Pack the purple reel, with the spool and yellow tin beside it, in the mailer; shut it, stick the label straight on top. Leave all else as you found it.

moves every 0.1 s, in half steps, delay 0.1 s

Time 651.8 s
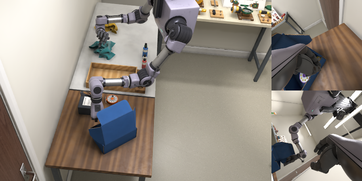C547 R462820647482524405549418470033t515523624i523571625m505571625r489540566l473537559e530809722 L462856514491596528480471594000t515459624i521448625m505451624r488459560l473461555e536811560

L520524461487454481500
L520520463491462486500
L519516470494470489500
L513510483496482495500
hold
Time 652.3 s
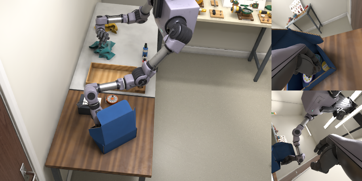C547 R462820647483524405549418470033t515523624i523571625m505571625r489540566l473537559e530809722 L467862505496598517446484583000t515459624i521448625m505451624r488459560l473461555e528805556

hold
hold
L506518498
L514538497
L519552495
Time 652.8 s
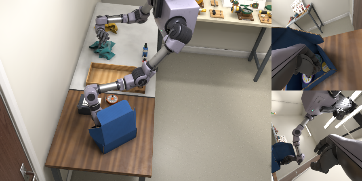C547 R462820647483524405549418470033t515523624i523571625m505571625r489540566l473537559e530809722 L467864504496599517446484582000t515459624i521448625m505451624r488459560l473461555e528805555

L521556492
L518558491
L517558494
L511550496
L508540497
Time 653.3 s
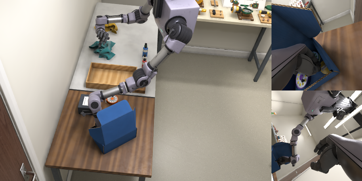C547 R462820647483524405549418470033t515523624i523571625m505571625r489540566l473537559e530809722 L472879503496599517446484582000t515459624i521448625m505451624r488459560l473461555e530806554

L505530496500500500500
L503524497
L502514499
hold
hold
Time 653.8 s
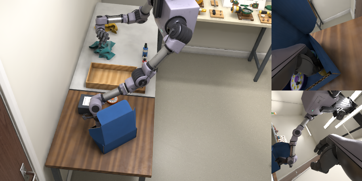C547 R462820647483524405549418470033t515523624i523571625m505571625r489540566l473537559e530809722 L473884502496599517446484582000t515460624i521450625m505451624r488459560l473461555e528804553

L507506508
L512504510
L517504513t500497499
L518504515
L517504513i500501500
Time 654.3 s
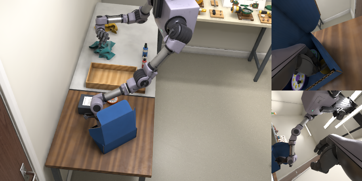C547 R462820647483524405549418470033t515523624i523571625m505571625r489540566l473537559e530809722 L475884503496599516446484582000t515460624i521450625m505451624r488459560l473461555e531807554

L517504513
L517504513
L516502513
L507484512
L496460508
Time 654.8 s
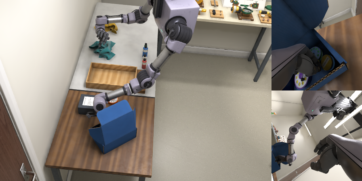C547 R462820647483524405549418470033t515523624i523571625m505571625r489540566l473537559e530809722 L479884506496599517446484582000t515460624i521449626m505451624r488459560l473461555e536810556

L486442503
L481438505
L475434507
L473436508
L475444507i500502499
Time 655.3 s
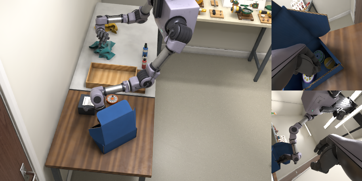C547 R462820647483524405549418470033t515523624i523571625m505571625r489540566l473537559e530809722 L474869507496599517446484582000t515460624i521449626m505451624r488459560l473461555e536810557

L477450506
L489472504i500503499
L496490501
hold
hold
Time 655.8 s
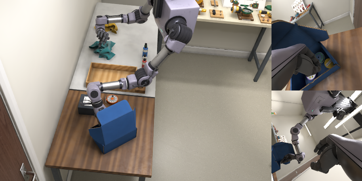C547 R462820647483524405549418470033t515523624i523571625m505571625r489540566l473537559e530809722 L471861509496599517446484582000t515460624i521449625m505451624r488459560l473461555e532808558

Li500502499
Lt500503501i500494502m500503497
Lt500518503i502479504m500510485r500501501
Lt498537502i503464503m500511466r500501503l500500501
Lt501539500i504456497m500503459r500501505l500501503
Lt501531497m500495469r500501505l500501504
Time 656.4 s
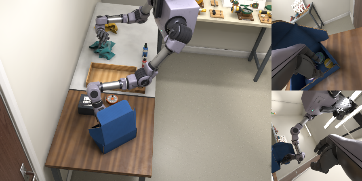C547 R462820647483524405549418470033t515523624i523571625m505571625r489540566l473537559e530809722 L471861508496598517446484582028t514485627i523422630m505463597r489460562l473461556e532808558

Lt501520496i502481496r500500503
Lm500497495l500500502
hold
Lt500496501i500502501
L502500499497506503500t500491501i499506501
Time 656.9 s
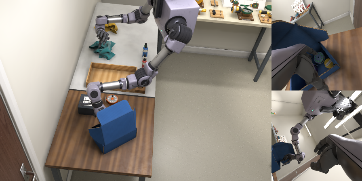C547 R462820647483524405549418470033t515523624i523571625m505571625r489540566l473537559e530809722 L471861508496599517446484582070t515511623i526396625m505456574r489460566l473462560e532808558

L506502498494512507500t500489501i499509501
L510504498490516508500t500489500i499509500
L510504498488518509500t500490500i500504498
L510502498489520510500t500495500
L510502498489520510500t500495500i500503499
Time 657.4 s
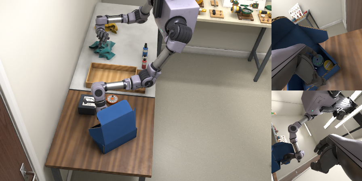C547 R462820647483524405549418470033t515523624i523571625m505571625r489540566l473537559e530809722 L472861508492599510457487589047t515495624i524410626m505456574r489460566l473462560e538812560

L510504498487520511500t500496500i500504500
L510504498487520511500i500505500
L510504498489518510500i500504500
L509504497489518510500t500501500i500501500
L509504497489520510500t500495500i500505500m500500499r500500499l500500499
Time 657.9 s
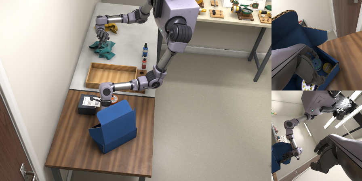C547 R462820647483524405549418470033t515523624i523571625m505571625r489540566l473537559e530809722 L474862507484599502474493596040t515491625i524415626m505456574r489460566l473462560e549818564

L511504496489520510500t500502500i500501500m500501500r500501500l500501500
L509504497489518510500t500501500i500501500r500501500
L508502497491514510500t500501500m500500501r500500501
L506502500494510507500i500501500l500499500
hold
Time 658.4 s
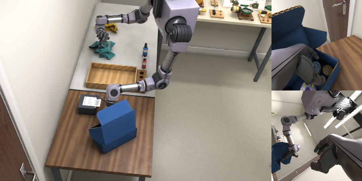C547 R462820647483525405549418470033t515523624i523571625m505571625r489540566l473537559e530809722 L476863506475597497490501599039t515490625i524417626m505457574r489460566l473463560e560821566

L500500500
hold
hold
hold
L496516495
L495534491
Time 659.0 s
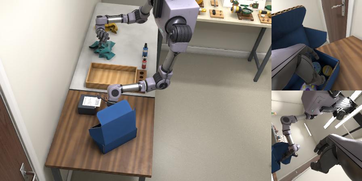C547 R462820647483524405549418470033t515523624i523571625m505571625r489540566l473537559e530809722 L477863506475597496491501600038t515490625i524418626m505457575r489460567l473462560e562821566

L493548488
L491552486
L489556487
L489556487
L490552491
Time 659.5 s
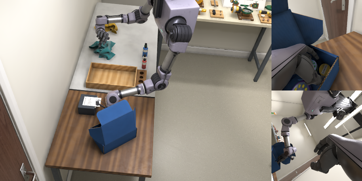C547 R462820647483524405549418470033t515523624i523571625m505571625r489540566l473537559e530809722 L474876503475597496491501600038t515490625i524418626m505456575r489460567l473462560e559820563

L493546492
L496536495
L499526498
L499522498
L498518501
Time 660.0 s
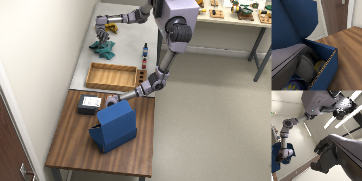C547 R462820647483524405549418470033t515523624i523571625m505571625r489540566l473537559e530809722 L473886501475597496491501600038t515490625i524418626m505456575r489460567l473462560e554819561

L498512501
hold
hold
L502500499
Li500502500
Lt500497500i500505500
